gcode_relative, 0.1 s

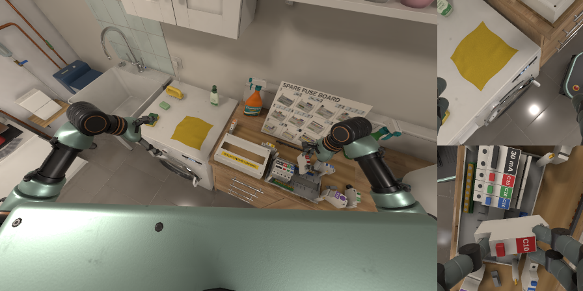R 381 -382 171, 1 -1 -100, 99 -15 2, 38, tips 0 -27 145, 12 31 147, -12 26 146. L 438 270 257, 35 -32 -88, -92 -32 -25, 126, tips 0 75 145, 12 -74 147, -12 -74 147. Base. Camera 119 1 760, 49 1 -87, 3 -100 0

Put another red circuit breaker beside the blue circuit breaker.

T1 G91 G1 X-5.8 Y4.3 Z0.2 A0.1 B0.0 C-4.2 S21.9
T1 M100 (thumb) 0.0 1.5 -0.5
T1 M100 (index) 0.0 -1.0 0.0
T1 M100 (middle) 0.0 -1.0 -0.5
